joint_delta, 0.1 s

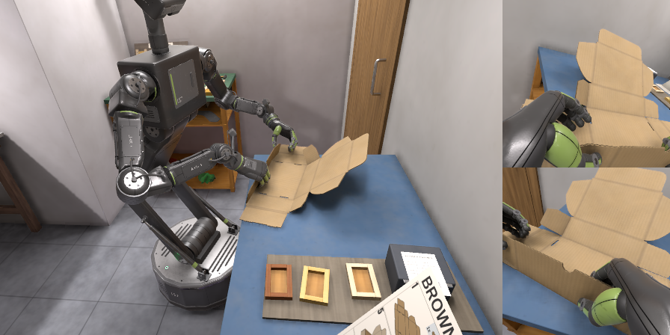R joints 35 46 -65 118 33 -47 67, 407 -48 25, -10 48 -87, 98 22 1, 0, tips 16 45 122, 21 58 125, 4 55 124, -12 54 120, -28 55 109. L joints -7 39 -14 114 58 -30 46, 437 151 55, 17 -85 -50, -98 -20 0, 46, tips 13 -13 124, 21 -74 126, 4 -75 125, -13 -75 121, -27 -77 109. Torso joints 426. Base. Camera 801 -939 694, -36 76 -54, 92 39 -6

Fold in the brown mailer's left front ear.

R491501497495505508502500t504533480i498477489m501492496r498502503l500499500 L589495437465527457469489t503492501m500500499r500500500l500500500 B500500500
